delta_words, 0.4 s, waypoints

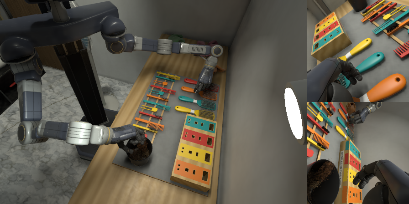R -45 652 302, 46 85 -26, 68 -15 72, 36, tips 15 21 124, 24 72 125, 6 72 125, -10 41 64, -21 39 60. L 306 785 764, -12 99 4, 33 0 94, 44, tips 15 -18 125, 24 -77 126, 6 -78 125, -10 -40 66, -21 -39 59. Base. Camera 850, 3 78 63, 100 -4 0

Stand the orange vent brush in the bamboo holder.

R left 1 up 15 near 43 tipnear 2 ccw 11 tipright 19 close 2t500501500i500499500m500499500r500500501l500500501 L up 1 tipaway 0 close 10t499498499i500504500m500504500r500500500l500500500 B500500500
